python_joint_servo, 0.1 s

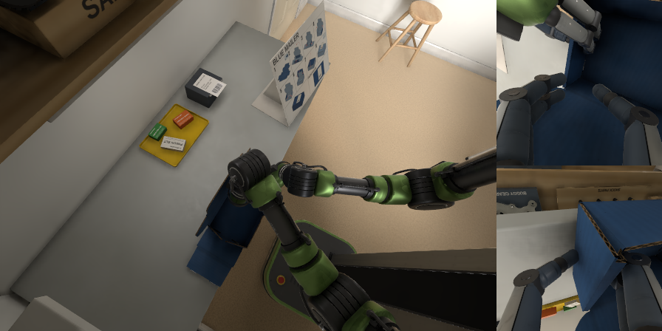R joints -23 -9 101 -33 -78 -61, 484 -96 825, 41 29 -86, -16 96 24, 5, tips 0 -8 143, 12 16 146, -12 13 147. L joints -28 18 88 -13 -111 -61, 526 -45 917, 7 -45 -89, -7 89 -45, 34, tips 0 26 146, 12 -25 147, -12 -25 146. Torso joints 696. Base. Camera 470 178 1617, 10 -38 -92, -89 -45 9
right.servo_j([-0.406, -0.150, 1.757, -0.568, -1.369, -1.059])
right.gripper.move(0.005)
right.move_thumb(0.000, -0.008, 0.143)
right.move_index(0.012, 0.016, 0.146)
right.move_middle(-0.012, 0.013, 0.147)
left.servo_j([-0.486, 0.308, 1.539, -0.223, -1.935, -1.060])
left.gripper.move(0.034)
left.move_thumb(0.000, 0.026, 0.146)
left.move_index(0.012, -0.025, 0.147)
left.move_middle(-0.012, -0.025, 0.146)
torso.move(0.696)
base.move(0.000, 0.000, 0.000)

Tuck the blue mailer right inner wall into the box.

right.servo_j([-0.405, -0.150, 1.758, -0.567, -1.366, -1.059])
right.gripper.move(0.000)
right.move_thumb(0.000, -0.006, 0.142)
right.move_index(0.012, 0.014, 0.145)
right.move_middle(-0.012, 0.001, 0.142)
left.servo_j([-0.545, 0.331, 1.438, -0.281, -1.861, -1.039])
